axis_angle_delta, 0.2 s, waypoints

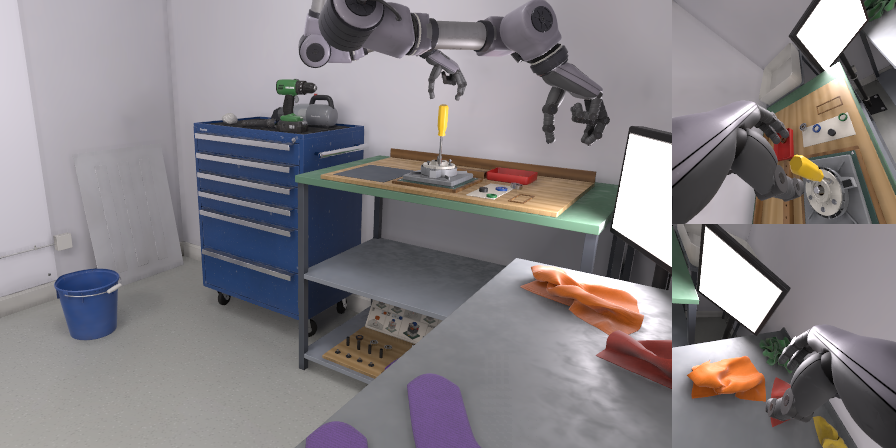R 380 -400 1120, 0 0 -100, 98 -18 0, 53, tips 15 13 124, 24 81 125, 5 81 126, -11 40 66, -27 38 59. L 396 327 1158, 7 21 -98, -94 34 0, 63, tips 15 -8 124, 24 -85 126, 5 -86 126, -11 -40 66, -27 -38 59. Base. Camera -215 -1330 1243, 15 95 -29, 99 -15 1

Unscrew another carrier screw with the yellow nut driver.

right position: -0.1 -0.1 0.0; rotation: 0.96 0.16 0.21 0.1; gripper: 5.3; thumb: 0.1 -0.1 0.0; index: 0.0 0.0 0.0; middle: 0.0 0.0 0.0; ring: 0.0 0.0 0.0; little: 0.0 0.0 0.0
left position: 0.0 0.0 -1.5; rotation: -0.91 0.27 0.32 0.5; gripper: 6.3; thumb: 0.0 0.0 0.0; index: 0.0 -0.1 0.0; middle: 0.0 0.0 0.0; ring: 0.0 0.0 -0.1; little: 0.0 0.0 -0.1
base: 0.0 0.0 0.0
